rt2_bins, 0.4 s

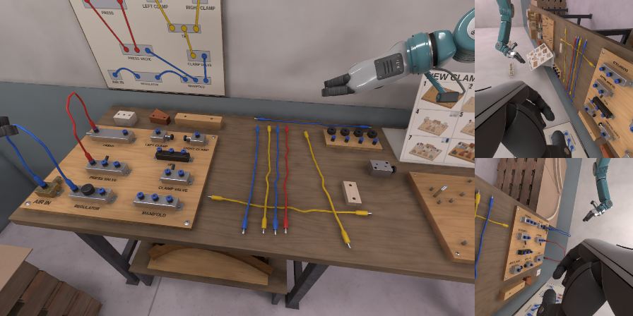R 525 -317 335, 75 16 -64, -20 98 0, 10, tips 17 29 106, 18 65 108, 6 44 74. L 525 318 335, 75 -15 -64, 20 98 0, 10, tips 18 -29 106, 18 -65 108, 6 -43 74. Base. Head -13 46. Camera 133 -18 584, 68 -15 -72, -22 -98 0

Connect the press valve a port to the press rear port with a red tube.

0 117 139 93 130 176 112 227 128 128 128 128 128 128 128 128 128 128 128 128 128 128 128 228 128 128 128 128 128 128 128 128 128 128 128 128 128 128
